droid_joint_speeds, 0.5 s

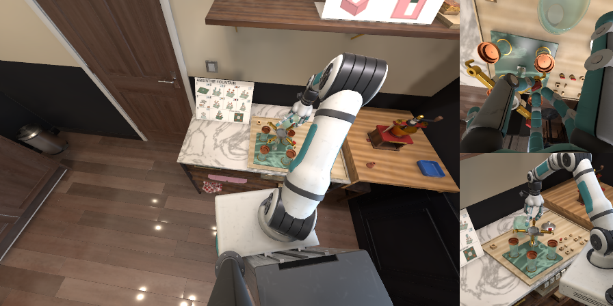R joints 30 40 90 3 54 120, 569 -279 1096, -3 6 -100, -88 -48 0, 19, tips 0 -18 147, 113 -37 129, 10 14 146, -10 14 146, -112 -36 129. Torso joints 862. Base. Camera 10 176 1792, 50 -6 -86, -13 -99 0

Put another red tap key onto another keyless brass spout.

[0.19, -0.15, 0.15, -0.03, -0.02, 0.14, 0.88, 0.000, 0.000, 0.000, 0.000, 0.000, 0.000, 0.000, 0.000, 0.000, 0.000, 0.000, 0.000, 0.000, 0.000, 0.000, 0.000, 0.000, 0.000, 0.000]
